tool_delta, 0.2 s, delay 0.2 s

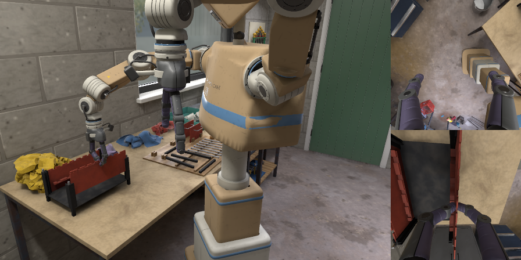R -374 506 1016, 4 100 -4, 83 -6 -56, 0, tips 0 -6 144, 0 6 146. L -46 203 547, 0 100 0, -28 0 96, 126, tips 0 75 146, 0 -74 147. Base. Camera 672, 0 34 94, 100 -1 0

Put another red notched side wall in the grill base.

R499500512500500500500t500533475i500451453 L500500500 B500500500
